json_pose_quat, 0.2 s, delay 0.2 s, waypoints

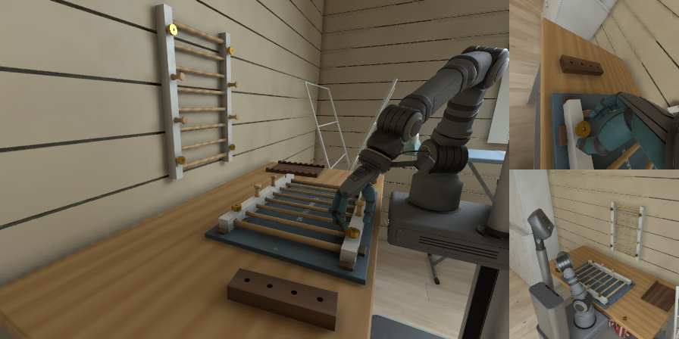R 249 412 80, -10 -8 -99, 77 63 -12, 38, tips 13 14 104, 20 64 105, 6 65 105. Base. Camera 207 930 309, 46 -85 -24, -88 -47 0
{"arm": {"position": [0.249, 0.412, 0.080], "rotation": [0.027, -0.429, -0.901, 0.057], "gripper": 0.038, "thumb": [0.013, 0.014, 0.104], "index": [0.020, 0.064, 0.105], "middle": [0.006, 0.065, 0.105]}, "base": [0.000, 0.000, 0.000]}

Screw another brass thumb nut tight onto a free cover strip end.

{"arm": {"position": [0.249, 0.413, 0.071], "rotation": [0.019, -0.461, -0.887, 0.036]}}
